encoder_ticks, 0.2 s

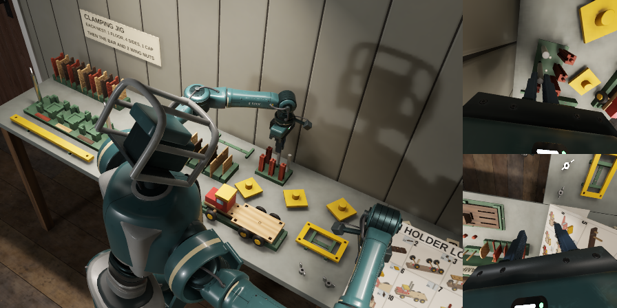R joints 118 76 -94 104 -77 110 -106, 389 -401 1043, 1 0 -100, 69 72 1, 56. L joints 97 22 -99 57 -81 88 -32, 602 173 914, 0 0 -100, -91 -41 0, 12. Torso joints 323. Base. Camera -234 -693 1983, 43 59 -68, 83 -55 4
3392,2910,975,3228,1167,3299,841,56,3149,2296,920,2692,1128,3048,1689,12,323,0,0,2048

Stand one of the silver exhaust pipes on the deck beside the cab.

3392,2910,975,3229,1167,3299,840,56,3192,2288,935,2677,1145,3099,1684,7,323,0,0,2048
